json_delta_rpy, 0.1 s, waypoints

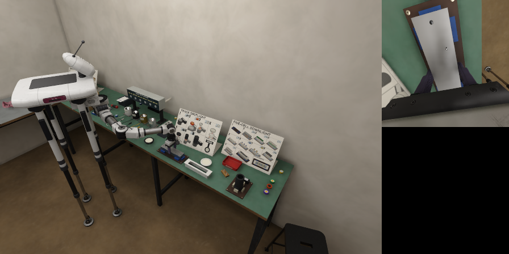R 692 -421 41, 0 0 -100, -88 -47 0, 56. Base. Camera 253 -1749 1247, 34 75 -57, 91 -42 0

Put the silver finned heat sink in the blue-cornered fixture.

{"arm": {"position": {"x": 0.0, "y": 0.0, "z": -10.0}, "rotation": {"roll": 0.2, "pitch": 0.6, "yaw": 0.2}, "grip": 0.42}, "base": {"forward": -0.4, "left": 0.0, "turn_left": 0.0}}
